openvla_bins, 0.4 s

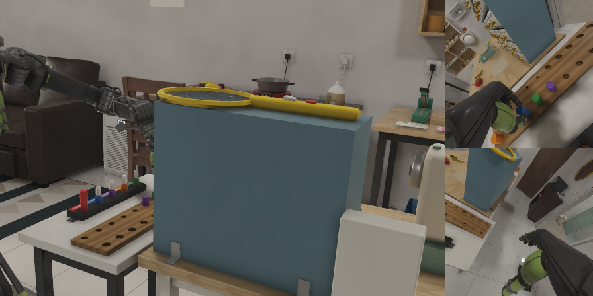R -506 -52 1028, -5 96 27, 81 20 -55, 96, tips 15 -12 123, 21 106 124, 4 106 125, -13 107 122, -28 104 102. L -171 103 1406, -2 97 24, -78 -16 60, 6, tips 15 -32 124, 16 -62 125, 6 -44 71, -10 -40 63, -21 -39 56. Base. Camera 538, 4 -96 -27

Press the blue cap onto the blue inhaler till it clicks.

128 128 128 128 128 128 255 128 128 128 128 128 128 128 128 128 128 128 128 128 128 128 82 108 96 128 128 128 0 128 128 128 128 128 128 128 128 126 128 128 126 128 128 127 128 128 128
